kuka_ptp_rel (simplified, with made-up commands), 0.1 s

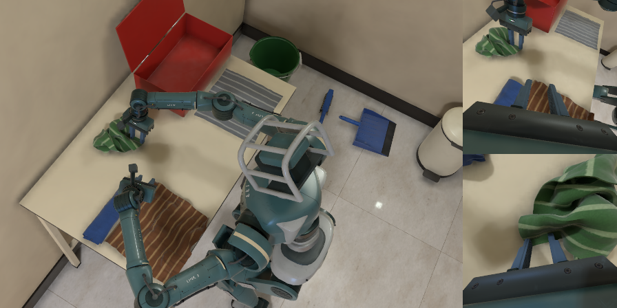R joints 89 -1 -94 29 -76 82 -62, 628 -28 17, -1 22 -98, 100 2 0, 33. L joints 121 64 -111 112 -51 53 -38, 447 158 172, 19 -68 -71, -97 -26 -1, 33. Torso joints 262. Base. Camera -72 705 1758, 18 -44 -88, -86 -50 7

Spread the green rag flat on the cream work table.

R: PTP_REL {A1 -0.25, A2 -0.15, A3 -0.04, A4 -0.31, A5 -0.05, A6 -0.17, A7 -0.19}
L: PTP_REL {A1 -0.03, A2 -0.04, A3 -0.01, A4 -0.06, A5 0.02, A6 0.00, A7 -0.04}
